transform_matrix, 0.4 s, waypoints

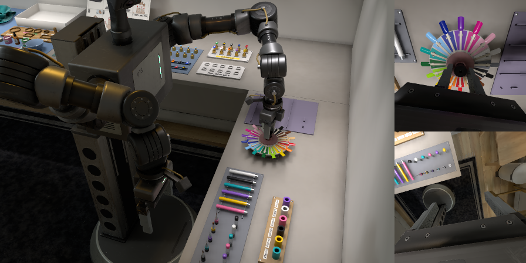R 369 -462 284, 0 0 -100, 0 -100 0, 110. L 525 157 80, 0 0 -100, 18 98 0, 35. Base. Camera 691 -995 1023, -29 72 -63, 94 34 -3
right matrix: 1.000 0.000 0.000 0.369 0.000 -1.000 0.000 -0.462 0.000 0.000 -1.000 0.284; gripper: 0.110
left matrix: -0.983 0.184 -0.001 0.525 0.184 0.983 0.004 0.157 0.001 0.004 -1.000 0.080; gripper: 0.035
base: 0.000 0.000 0.000

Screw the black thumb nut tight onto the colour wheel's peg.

right matrix: 1.000 0.000 0.000 0.369 0.000 -1.000 0.000 -0.461 0.000 0.000 -1.000 0.284
left matrix: -0.983 0.183 -0.001 0.525 0.183 0.983 0.004 0.157 0.002 0.004 -1.000 0.080; gripper: 0.022
